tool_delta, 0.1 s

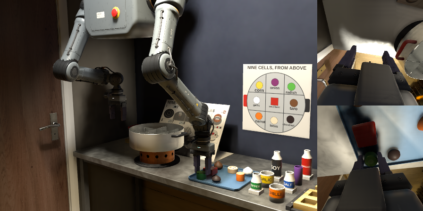R 175 504 1450, 0 100 0, 78 0 -63, 43. L -228 342 1880, 0 100 0, 74 0 -67, 80. Base. Camera 540, 0 15 99, 100 3 0

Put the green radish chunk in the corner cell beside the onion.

R500500500500500500492
